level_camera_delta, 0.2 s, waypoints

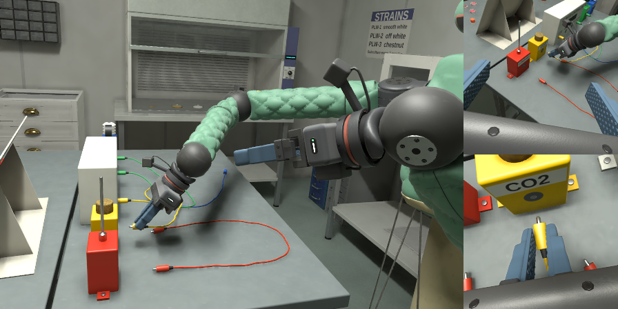R -198 449 859, -60 78 -18, -28 0 96, 13. L 67 150 524, -69 37 62, 69 7 72, 110. Camera 512, 2 28 96, 100 -7 0

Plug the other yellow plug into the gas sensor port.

R489500497502498494487 L500500500500500500500
